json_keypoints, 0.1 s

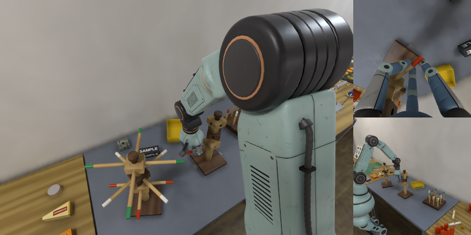R 392 -96 145, 1 -13 -99, 99 14 -1, 18, tips 0 -11 147, 14 16 156, -15 10 156. Base. Head -29 42. Camera 46 171 730, 65 -35 -67, -48 -88 0
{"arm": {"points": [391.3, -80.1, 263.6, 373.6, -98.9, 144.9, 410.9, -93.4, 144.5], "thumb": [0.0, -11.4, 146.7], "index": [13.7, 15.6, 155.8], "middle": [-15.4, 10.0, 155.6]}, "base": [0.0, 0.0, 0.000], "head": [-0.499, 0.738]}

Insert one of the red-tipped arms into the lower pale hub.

{"arm": {"points": [391.3, -80.7, 263.7, 373.7, -99.6, 145.0, 410.7, -94.1, 144.5], "thumb": [0.0, -16.4, 145.7], "index": [11.7, 11.6, 154.9], "middle": [-15.7, 8.4, 155.2]}, "head": [-0.496, 0.738]}
